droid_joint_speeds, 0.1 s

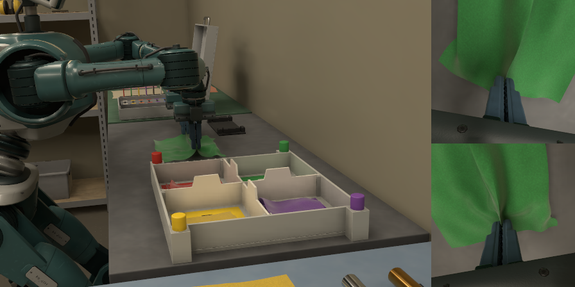R joints 94 14 -98 95 93 -82 -10, 425 10 36, 0 2 -100, 100 1 0, 2. L joints 97 49 -102 112 92 -83 -27, 420 196 36, -1 0 -100, -100 -1 1, 2. Torso joints 306. Base. Camera 233 -1376 401, 17 95 -25, 98 -19 -4

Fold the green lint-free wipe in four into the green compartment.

[0.10, 0.00, 0.10, -0.05, 0.11, -0.12, -0.05, 0.96, 0.10, -0.03, 0.10, -0.09, 0.13, -0.14, -0.07, 1.00, 0.000, 0.000, 0.000, 0.00]
